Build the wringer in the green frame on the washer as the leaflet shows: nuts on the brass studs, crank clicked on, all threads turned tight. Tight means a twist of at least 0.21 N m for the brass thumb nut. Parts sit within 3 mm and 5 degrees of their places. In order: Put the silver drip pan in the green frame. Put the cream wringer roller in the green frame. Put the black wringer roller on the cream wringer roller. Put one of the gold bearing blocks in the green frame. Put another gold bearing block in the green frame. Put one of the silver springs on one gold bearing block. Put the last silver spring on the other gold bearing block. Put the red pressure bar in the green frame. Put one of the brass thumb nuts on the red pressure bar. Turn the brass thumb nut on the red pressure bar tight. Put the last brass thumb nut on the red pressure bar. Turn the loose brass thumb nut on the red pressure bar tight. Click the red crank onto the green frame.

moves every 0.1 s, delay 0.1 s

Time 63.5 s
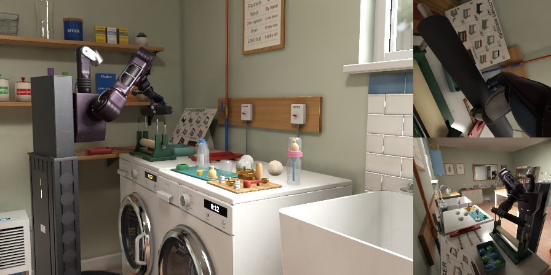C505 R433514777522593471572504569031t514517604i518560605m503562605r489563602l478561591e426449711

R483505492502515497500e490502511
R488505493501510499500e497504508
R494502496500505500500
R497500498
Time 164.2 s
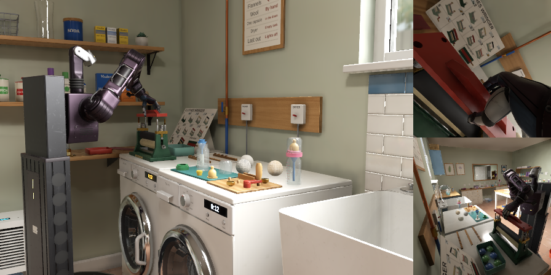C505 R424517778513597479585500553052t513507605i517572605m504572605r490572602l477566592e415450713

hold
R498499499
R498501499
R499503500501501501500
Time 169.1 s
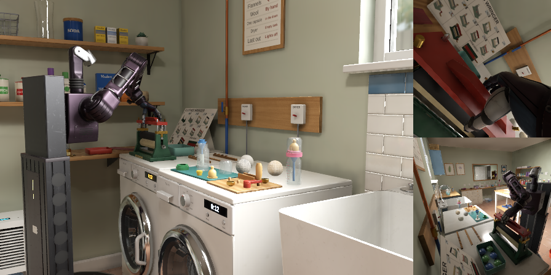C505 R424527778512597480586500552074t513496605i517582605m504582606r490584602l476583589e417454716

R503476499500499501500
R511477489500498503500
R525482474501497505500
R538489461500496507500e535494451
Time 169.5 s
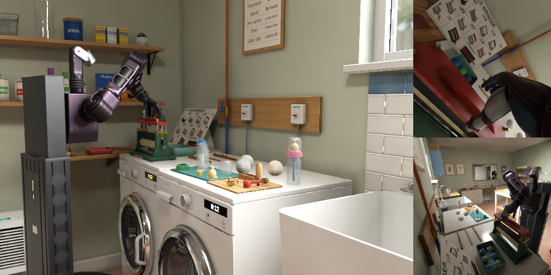C505 R426519778511597480585502553074t513496605i517582605m504582606r490584602l476583589e419452711

R545495453500495508500e538500443
R546499451500495507500e538507441
R546502452500496506500e535513442
R547503452499496506500e531518443
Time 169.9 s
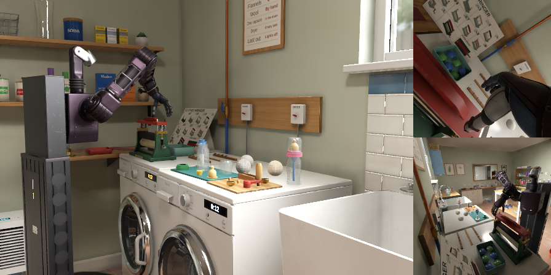C505 R443516760502598481581509558074t513496605i517582605m504582606r490584602l476583589e434452690

R547505453500497506500e529526444
R547507453500497505500e528535445
R547509453500498504500e522536449
R546510453500498504500e514533453
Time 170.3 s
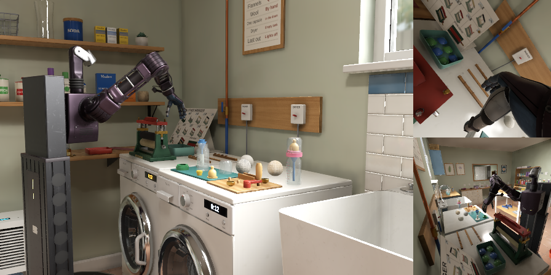C505 R462518741495598482576516562074t513496605i517582605m504582606r490584602l476583589e446462666

R545510453501499503500e510534456
R545511453501499503500e508539459
R545514452501500502500e505538464
R545515453502501501500
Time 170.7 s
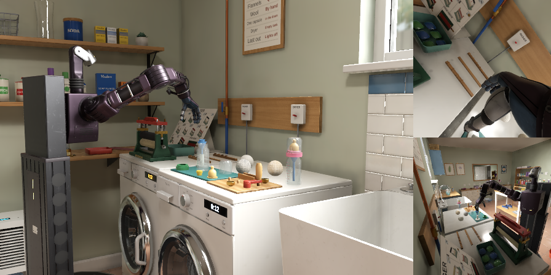C505 R481523721489598483574519564074t513496605i517582605m504582606r490584602l476583589e451477648

R543515452502502500500
R542516451503502499500
R541517450503503498500e497532478
R540517450503504498500
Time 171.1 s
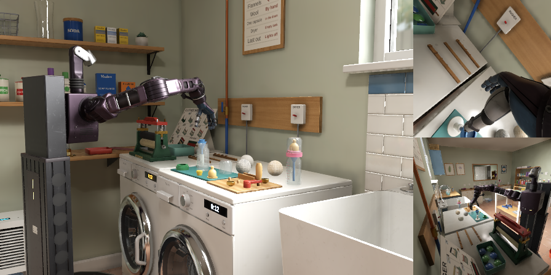C505 R499529701488598487575517564074t513496605i517582605m504582606r490584602l476583589e451490636

R538518449503505497500
R537518448504505495500
R534518446504505494500
R532518445503506494500
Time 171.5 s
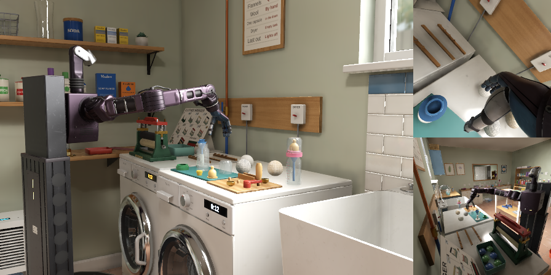C505 R516537681491599493579511560074t513496605i517582605m504582606r490584602l476583589e449499629

R527516447503506494500
R523514451502506495500
R518511459502505496500
R513508468501503497500
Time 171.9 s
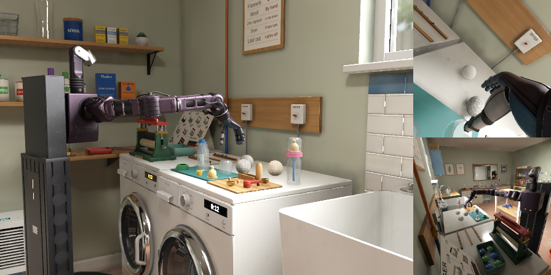C505 R528544659497600499584503554074t513496605i517582605m504582606r490584602l476583589e447504626

R507505479
R504502487500501499500
hold
R499500499
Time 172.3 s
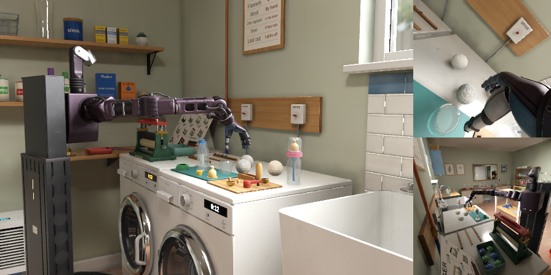C505 R532547648500600500586500551074t513496605i517582605m504582606r490584602l476583589e447505626

hold
hold
R499499501
hold
hold
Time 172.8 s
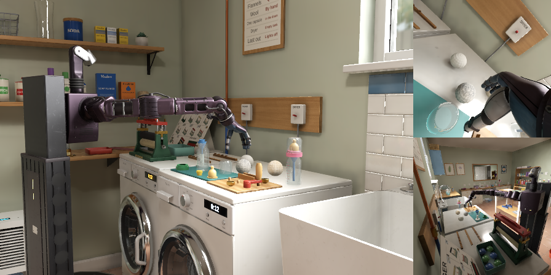C505 R532547648500600500586500551074t513496605i517582605m504582606r490584602l476583589e447505626

B500499495
B500494482
B499488464
B498483449
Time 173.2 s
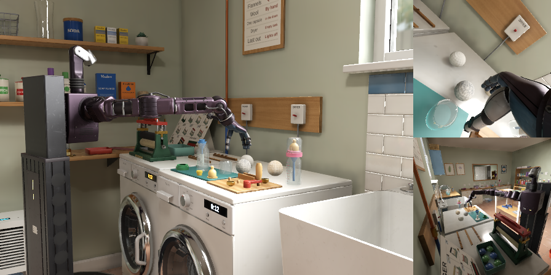C505 R532547644500600500587500549074t513496605i517582605m504582606r490584602l476583589e447505624

B497481440
B497480437
B498482443
B499486456
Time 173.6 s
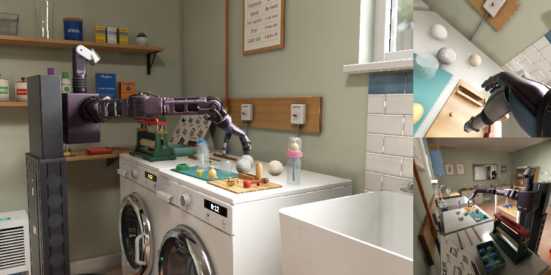C505 R527547606500600500594500534074t513496605i517582605m504582606r490584602l476583589e439505601

B499492474
hold
hold
hold
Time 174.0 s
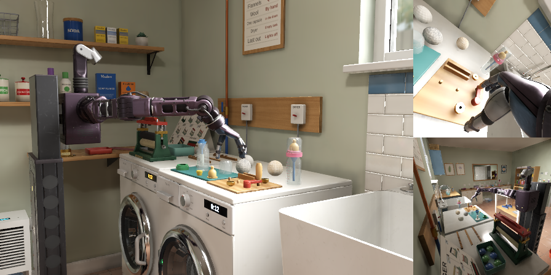C505 R522547587500600500597500526074t513496605i517582605m504582606r490584602l476583589e434505590

hold
hold
hold
hold
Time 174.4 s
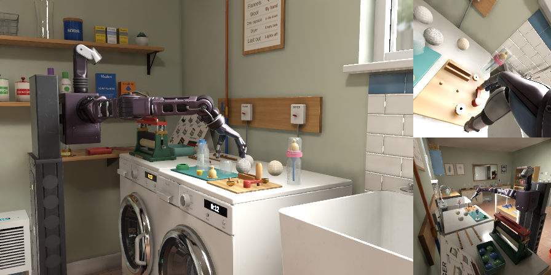C505 R522547588500600500597500526074t513496605i517582605m504582606r490584602l476583589e434505590

hold
Rt500499500i501501500m500501500r500499500
Rt500498500i501503500m500502500r500485499l501496502
Rt500495499i502505499m501505500r501462487l502475503
Rt500495499i502505499m501506500r502454467l506453487
Rt500496499r502466456l505456467
